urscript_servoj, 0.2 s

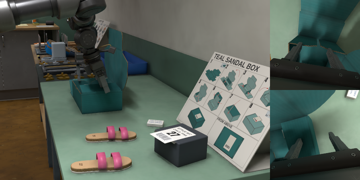R joints 103 5 -111 98 -72 -9 9, 560 -55 111, 34 -4 -94, -11 -99 0, 80. L joints 103 21 -116 90 -69 12 63, 563 194 92, -1 0 -100, 100 -10 -1, 74. Torso joints 697. Base. Camera 151 -1279 463, 39 88 -27, 91 -40 1
servoj([1.8054, 0.0802, -1.9319, 1.7115, -1.2558, -0.1597, 0.1573]) # right
rq_move(69) # right
servoj([1.7981, 0.3745, -2.0216, 1.5736, -1.2054, 0.2168, 1.0935]) # left
rq_move(83) # left
set_torso([0.697])
set_base([0.000, 0.000, 0.0000])

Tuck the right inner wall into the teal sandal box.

servoj([1.7866, 0.0122, -1.9628, 1.6268, -1.2200, -0.1513, 0.1463]) # right
rq_move(79) # right
servoj([1.7893, 0.3729, -2.0255, 1.5665, -1.1969, 0.2107, 1.0875]) # left
set_torso([0.695])
set_base([0.000, 0.000, -0.0001])
